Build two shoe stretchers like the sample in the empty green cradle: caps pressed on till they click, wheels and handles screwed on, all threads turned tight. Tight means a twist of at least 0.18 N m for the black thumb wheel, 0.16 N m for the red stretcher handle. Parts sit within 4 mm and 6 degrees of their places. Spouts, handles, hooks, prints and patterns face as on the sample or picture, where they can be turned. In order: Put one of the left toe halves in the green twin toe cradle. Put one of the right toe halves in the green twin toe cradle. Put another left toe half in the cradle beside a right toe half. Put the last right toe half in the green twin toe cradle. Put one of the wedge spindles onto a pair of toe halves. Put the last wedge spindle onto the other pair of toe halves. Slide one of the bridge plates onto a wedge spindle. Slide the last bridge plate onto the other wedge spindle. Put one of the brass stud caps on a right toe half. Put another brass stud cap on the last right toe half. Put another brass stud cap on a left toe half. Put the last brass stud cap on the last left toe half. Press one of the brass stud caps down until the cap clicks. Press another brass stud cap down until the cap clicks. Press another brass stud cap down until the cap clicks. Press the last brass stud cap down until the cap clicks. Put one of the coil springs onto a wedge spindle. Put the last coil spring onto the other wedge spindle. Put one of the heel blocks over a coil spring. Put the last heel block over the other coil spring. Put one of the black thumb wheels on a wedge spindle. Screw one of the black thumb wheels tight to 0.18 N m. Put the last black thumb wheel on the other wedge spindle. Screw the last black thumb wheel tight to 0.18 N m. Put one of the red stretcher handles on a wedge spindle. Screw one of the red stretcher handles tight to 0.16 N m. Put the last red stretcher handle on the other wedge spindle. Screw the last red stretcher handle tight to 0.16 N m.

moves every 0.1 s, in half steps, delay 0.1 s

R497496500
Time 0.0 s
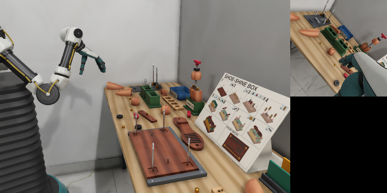C519 R429572565500600500585500553096t515488623i521606624m504606625r487607622l472604602e392584504

hold
R496498505503500500500
R497498510504498501500
R496498517507498503500
R494500523510498503500
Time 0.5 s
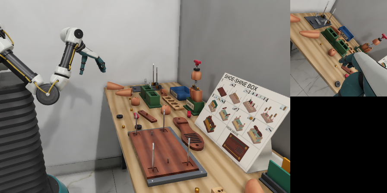C519 R429572567498600503585500553096t515488623i521606624m504606625r487607622l472604602e392584504

R493500528515496504500
R494500533518496507500
R492498539521496509500
R489498545527494511500
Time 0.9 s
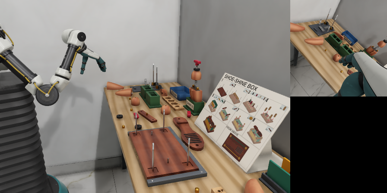C519 R428573574493599516583497556096t515488623i521606624m504606625r487607622l472604602e390586506

R487494548530496514500
R487492551533496516500
R485488554536498519500
R486484556540500524500
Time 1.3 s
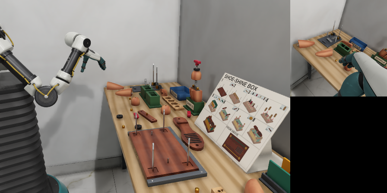C519 R426572584483592535582493557096t515488623i521606624m504606625r487607622l472604602e388587506

R486478556543500527500
R488472554547502530500
R492468552549504534500
R498464547553506540500
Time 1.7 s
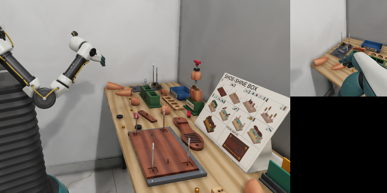C519 R423566598464567565584493554096t515488623i521606624m504606625r487607622l472604602e384590509

R506458541553510545500
R516456531555514549500
R528456522557516553500
R541462512558518559500
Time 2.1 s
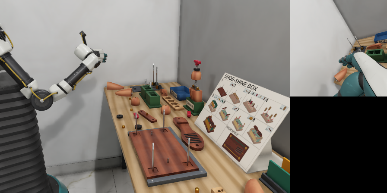C519 R426555606455519587589505545096t515488623i521606624m504606625r487607622l472604602e379593511

R556470501558522565500
R571482488559526567500
R582498474557528569500
R594520463557532573500
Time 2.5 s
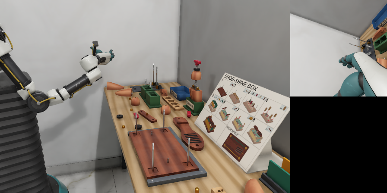C519 R442549604476462589587532537096t515488623i521606624m504606625r487607622l472604602e373596513

R601546450557536579500
R603574439556538581500
R599602431552540582500
R588574432554540574500
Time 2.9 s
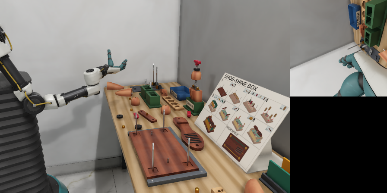C519 R467563591531432566567565536096t515488623i521606624m504606625r487607622l472604602e367599515

R577504436562538557500
R566450440567534544500
R559438439574530539500e530484527
R549444439575528534500e530482524
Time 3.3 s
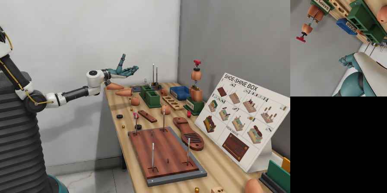C519 R484560575569430518553566554096t515488623i521606624m504606625r487607622l472604602e369597521

R542450438576528530500
R532456441577526528500
R524464445578524524500
R516470451578524521500
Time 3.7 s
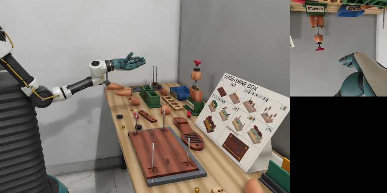C519 R492553560581451469553540575096t515488623i521606624m504606625r487607622l472604602e375593526

R511476455576524520500
R506482461574524516500
R502492466570524515500
R501526473562524522500
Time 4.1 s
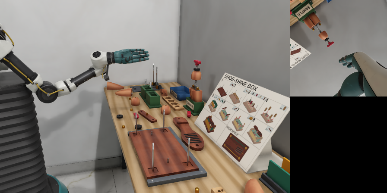C519 R495552550577488437564505577096t515488623i521606624m504606625r487607622l472604602e379589531

R501562480556524529500
R496582486549524534500
R489578491544524535500
R483574496539524531500
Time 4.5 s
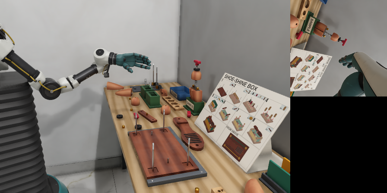C519 R494570546562531428577495564096t515488623i521606624m504606625r487607622l472604602e382586535

R480568499535524530500
R476560501532522528500
R473552504528522525500
R472546506522520523500
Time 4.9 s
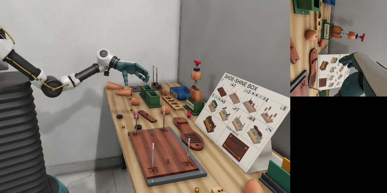C519 R489585546540559430587499549096t515488623i521606624m504606625r487607622l472604602e383584537

R474536507519518521500
R475532508518516519500
R477524507513514516500
R479520507510512513500
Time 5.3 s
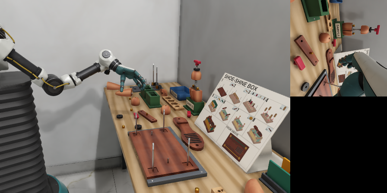C519 R483593547522572434592506538096t515488623i521606624m504606625r487607622l472604602e383583539

R483516505510510510500
R488510503507508508500
R490506502503504505500
R493502502
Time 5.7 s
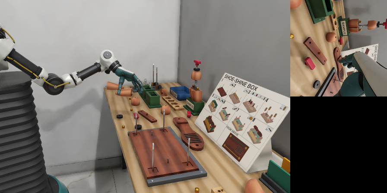C519 R480597548514576437594510533096t515488623i521606624m504606625r487607622l472604602e384582539

hold
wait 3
R497494500
R494492501
R494492501
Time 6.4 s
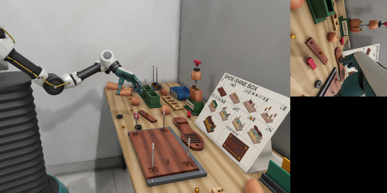C519 R480597548514577437594510533096t515488623i521606624m504606625r487607622l472604602e384582539

hold
hold
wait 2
Ri501500500r500487501l500497502
Ri502500500m501500500r500460494l502476507
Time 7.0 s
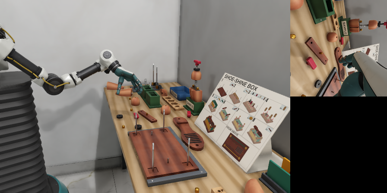C519 R480597548514577437594510533096t515488623i521606624m504606625r488604622l472604603e384582539

Ri502500500m502500500r502439468l506444494
Rm502500500r503450451l507440465
Rr502476457l504463454
Rr501495479l501491465
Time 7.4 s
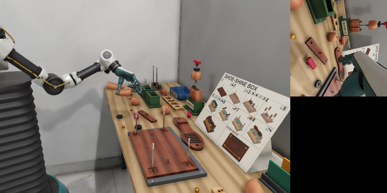C519 R480597548514577437594510533096t515488623i523606624m506606625r490540576l479538574e384582539

Rl500501486
Rt500502501i501497501m500498500r500501495l501501495
Rt500512501i500485501m500488500
Rt500511501m500488500
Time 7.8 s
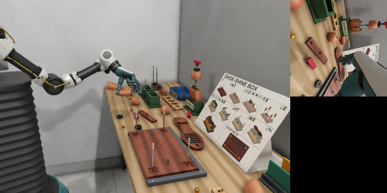C519 R480597548514577437594510533096t515489623i524603625m506605625r490540568l479539560e384582539

Rt500513500i500489500m500488500
Rt500512500i500490500m500488500r500500499
Rt500507500i500496500m500489500
Rt500507500i500496500m500495500
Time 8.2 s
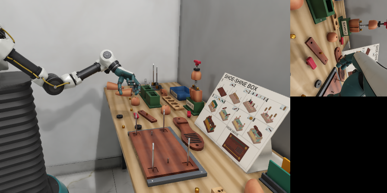C519 R480597548514577437594510533063t515507624i523585626m506586625r490540566l479539560e384582539

Rt500502500i501500500
Rt500510500i500496500m500497500r500500498l500501499
Rt500501500i500500499m500499500r500500499l500501500
Rt500509499i500495499m500495499r500500499l500500499
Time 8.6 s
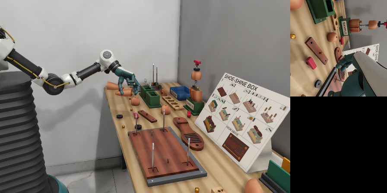C519 R480597548514577437594510533054t515514624i524583625m506583625r490540565l479539559e384582539

Rt500497500i500499500m500499500r500500501l500500501
hold
hold
Ri500501500m500501500
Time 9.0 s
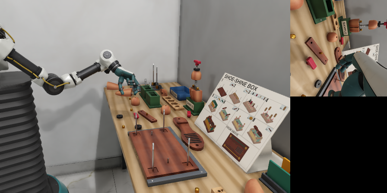C519 R480597548514577437594510533055t515511624i524582625m506582625r490540566l479539560e384582539

hold
B501499504
B502498512
B503495523
B505493534
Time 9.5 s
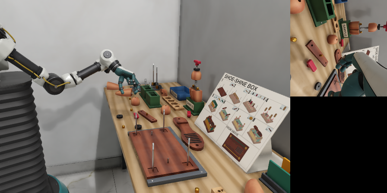C519 R480597554516577438592510537056t515511624i524582625m506582625r490540566l479539560e385582541

R500496500 B507491545
B508490553
B509488561
B511486568
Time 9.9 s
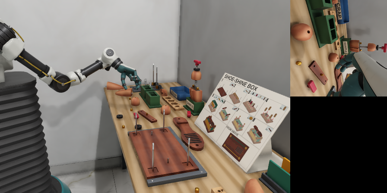C519 R482597575524577440587510548056t515511624i524582625m506582625r490540566l479539560e388582548

B512486573
B512486576
B512485578
B512485578
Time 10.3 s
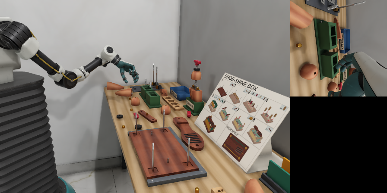C519 R477597615538577448572511569056t515511624i524583625m506582625r490540566l479539560e393582568

B512485577
B512486573
B511486569
B510488563
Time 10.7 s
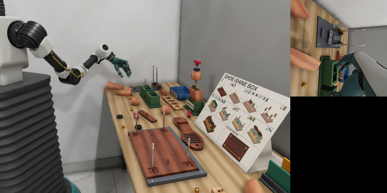C519 R464597649549576458554511583056t515511624i524583625m506582625r490540566l479539560e392582584

B508489555
B507491546
B506493536
B504495526
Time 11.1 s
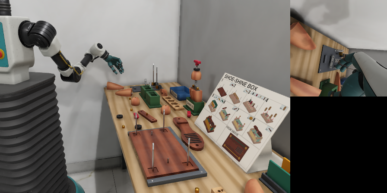C519 R451597668555576466542510590056t515511624i524583625m506582625r490540566l479539560e390582594

B502497515
hold
hold
hold
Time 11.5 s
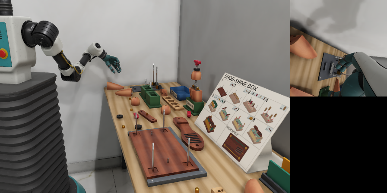C519 R449597672555577467540510591056t515511624i524583625m506582625r490540566l479539560e390582595

R498496499
hold
hold
hold
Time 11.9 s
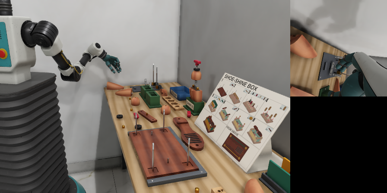C519 R449597672555577467540510591056t515511624i524583625m506582625r490540566l479539560e390582595

hold
R497506498e502508501
R497524498e502528501
R498542499e502546501
R498548499e502552504
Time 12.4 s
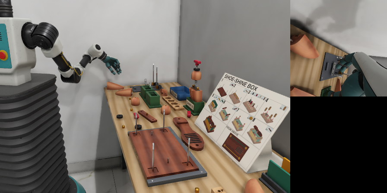C519 R449602671555577467540511591056t515511624i524583625m506582625r490540566l479539560e390587595

R498542499500500500500e502550504
R498528499e502546507
Re501532508
hold
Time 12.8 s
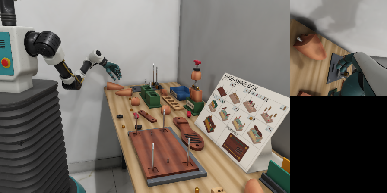C519 R449610672555577467539511591056t515511624i524583625m506582625r490540566l479539560e390597596

hold
R497496498
hold
hold
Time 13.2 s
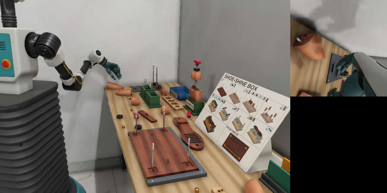C519 R449609672555577467540511591056t515511624i524583625m506582625r490540566l479539560e390597596

R495500503501498498500
R488502508503494500500
R475506521506484502500
R461512536509476505500
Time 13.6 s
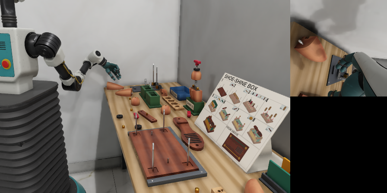C519 R447610673556577470536509593056t515511624i524583625m506582625r490540566l479539560e389597596

R454516545512472504500
R453516547513470506500
R461514536512474504500
R473508524507482503500
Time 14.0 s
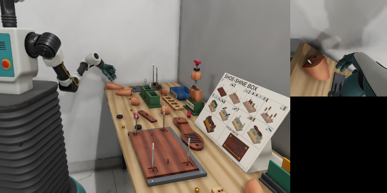C519 R437614684558581490514502599056t515511624i524583625m506582625r490540566l479539560e384599595

R486502512504490501500
hold
hold
hold
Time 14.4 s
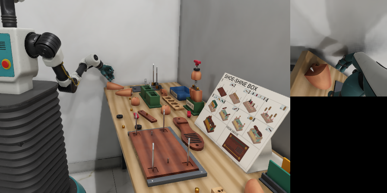C519 R436615686558582494510500600056t515511624i524583625m506582625r490540566l479539560e384599594

R498498499
R498506499
R497518498
R497530498499500502500
R498538499
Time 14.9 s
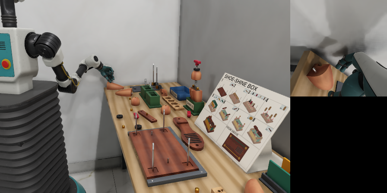C519 R436619686557582494510500600056t515511624i524583625m506582625r490540566l479539560e384600593

R500540497
R498538496
R498528499
R498522499
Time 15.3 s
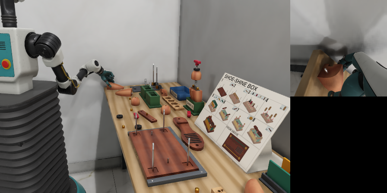C519 R436628686557582494510501600056t515511624i524583625m506582625r490540566l479539560e384602591

R498510499
hold
hold
Rt500506500i500494500m500494500
Rt500512500i500488500m500488500
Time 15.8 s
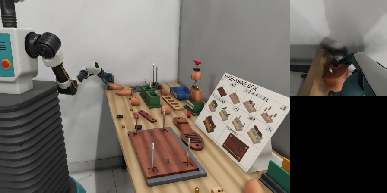C519 R436629686557582494510501600054t515512624i524581625m506581625r490540566l479539560e384602591

Rt500512500i500488500m500488500
Rt500511500i500490500m500490500
Rt500504499i500498499m500498499
R497498498t501517496i499493498m500493497r500500498l500500498
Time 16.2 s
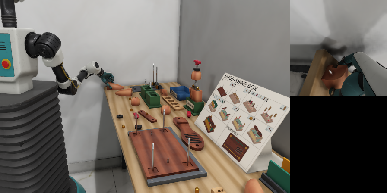C519 R436629686557582494510501600039t515518625i524572626m506572626r490540566l479539560e384602591

Rt503530491i498488497m500488495r500500497l501500497
Rt503532490i498485497m500485495r500500497
R498494499t503533489i498483496m499483494r500500497l501501497
R498488499r500500497
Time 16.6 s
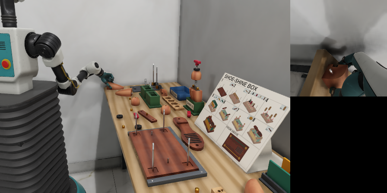C519 R436629686557582494510501600036t515521624i524572625m506572625r490540563l479540556e384602591

R498476499i498482495r500500497l500500498
R498462499r500500497l500500498
R498454499
R497456500r500501497l500501498
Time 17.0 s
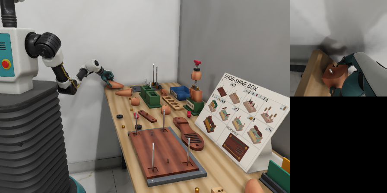C519 R436623686557582494510501600036t515521624i523572625m506572625r490540559l479540554e384601592

R497468500
R498482499
Rr500501499l500501498
hold
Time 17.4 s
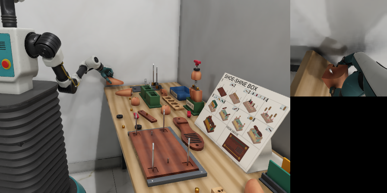C519 R436619686557582494510501600036t515521624i523572625m506572625r490541557l478542551e384600593

hold
R504492495506506499500r499501499
R512488492510510500500
R522482485517518501500
R533474481527528501500
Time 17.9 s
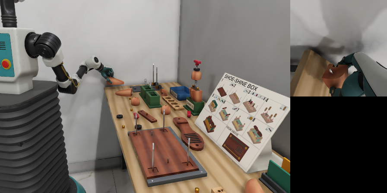C519 R438618685556583495515496599036t515521624i523572625m506572625r490542556l478542551e385601592

R544468474537538502500
R553466468542544503500
R556466465544546502500
R554468464547546502500
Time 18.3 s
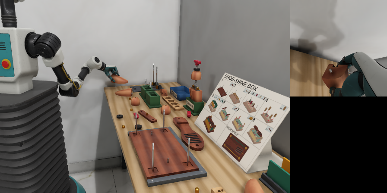C519 R448613680554584502542471586036t515521624i523572625m506572625r490542556l478542551e390605586

R553470463549546503500
R553472463549546503500
R551472462547546505500
R550472460549546506500
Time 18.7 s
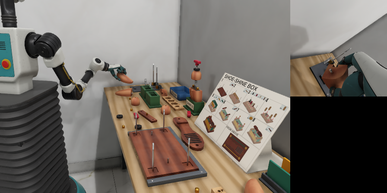C519 R460607673554583514567447552036t515521624i523572625m506572625r490542556l478542551e396607581

R548470462549546503500
R547468461549546503500
R546466462547546505500
R547464461547546505500
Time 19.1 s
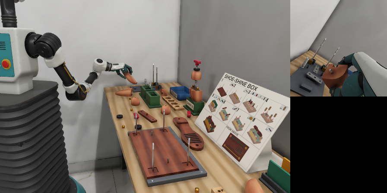C519 R471601665558578524579439505036t515521624i523572625m506572625r490542556l478542551e402606580

R546462462546546503500
R544462464546548503500
R542466464546548503500
R542468464546550503500
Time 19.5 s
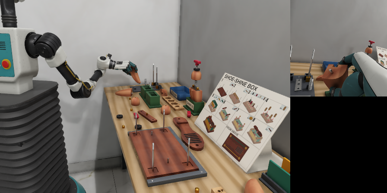C519 R482594657565570529575448458036t515521624i523572625m506572625r490542556l478542551e408602584

R542474467546550503500
R541480468546548503500t502532489r500501500
R538490469544546502500
R537498470544546502500
